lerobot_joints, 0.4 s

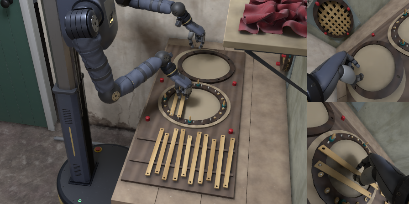R joints 11 -1 -53 91 -27 -83 53, 435 24 48, -1 -14 -99, 100 -6 0, 5, tips 15 33 124, 16 61 125, 7 45 63, -10 43 56, -22 42 51. L joints -6 49 -7 110 35 -57 20, 468 362 124, 0 0 -100, -100 6 0, 12, tips 15 -28 124, 15 -66 126, 6 -44 74, -10 -40 66, -21 -39 60. Torso joints 860. Base. Camera 541 -1525 1285, -12 76 -63, 99 15 -1
{"right_j1.pos": 10.8, "right_j2.pos": -1.0, "right_j3.pos": -52.5, "right_j4.pos": 90.7, "right_j5.pos": -26.7, "right_j6.pos": -82.8, "right_j7.pos": 53.4, "right_grip.pos": 5, "right_thumb_x.pos": 15.0, "right_thumb_y.pos": 33.1, "right_thumb_z.pos": 124.2, "right_index_x.pos": 15.5, "right_index_y.pos": 61.1, "right_index_z.pos": 125.3, "right_middle_x.pos": 6.9, "right_middle_y.pos": 44.7, "right_middle_z.pos": 63.0, "right_ring_x.pos": -10.1, "right_ring_y.pos": 43.1, "right_ring_z.pos": 55.9, "right_little_x.pos": -21.9, "right_little_y.pos": 41.8, "right_little_z.pos": 50.7, "left_j1.pos": -5.9, "left_j2.pos": 49.0, "left_j3.pos": -7.1, "left_j4.pos": 109.9, "left_j5.pos": 35.3, "left_j6.pos": -56.9, "left_j7.pos": 19.5, "left_grip.pos": 12, "left_thumb_x.pos": 15.2, "left_thumb_y.pos": -28.2, "left_thumb_z.pos": 124.3, "left_index_x.pos": 15.4, "left_index_y.pos": -66.0, "left_index_z.pos": 125.9, "left_middle_x.pos": 6.4, "left_middle_y.pos": -43.9, "left_middle_z.pos": 73.9, "left_ring_x.pos": -9.9, "left_ring_y.pos": -40.5, "left_ring_z.pos": 66.2, "left_little_x.pos": -21.4, "left_little_y.pos": -38.9, "left_little_z.pos": 59.5, "t1.pos": 860.3, "forward.pos": 0.0, "left.pos": 0.0, "turn_left.pos": 0.0}

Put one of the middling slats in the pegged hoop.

{"right_j1.pos": 10.7, "right_j2.pos": -0.9, "right_j3.pos": -52.5, "right_j4.pos": 90.4, "right_j5.pos": -26.7, "right_j6.pos": -82.3, "right_j7.pos": 53.7, "right_grip.pos": 0, "right_thumb_x.pos": 17.0, "right_thumb_y.pos": 44.1, "right_thumb_z.pos": 121.2, "right_index_x.pos": 17.2, "right_index_y.pos": 50.1, "right_index_z.pos": 121.8, "right_middle_x.pos": 6.9, "right_middle_y.pos": 44.8, "right_middle_z.pos": 62.9, "right_ring_x.pos": -10.2, "right_ring_y.pos": 43.3, "right_ring_z.pos": 55.8, "right_little_x.pos": -20.9, "right_little_y.pos": 40.8, "right_little_z.pos": 51.7, "left_j1.pos": -5.9, "left_j2.pos": 49.0, "left_j3.pos": -7.2, "left_j4.pos": 109.9, "left_j5.pos": 35.3, "left_j6.pos": -57.0, "left_j7.pos": 19.6, "left_grip.pos": 12, "left_thumb_x.pos": 15.0, "left_thumb_y.pos": -28.1, "left_thumb_z.pos": 124.3, "left_index_x.pos": 15.0, "left_index_y.pos": -66.2, "left_index_z.pos": 125.9, "left_middle_x.pos": 6.3, "left_middle_y.pos": -44.1, "left_middle_z.pos": 73.6, "left_ring_x.pos": -9.9, "left_ring_y.pos": -40.5, "left_ring_z.pos": 65.6, "left_little_x.pos": -20.6, "left_little_y.pos": -39.0, "left_little_z.pos": 59.0, "t1.pos": 860.3, "forward.pos": -0.1, "left.pos": 0.0, "turn_left.pos": 0.0}
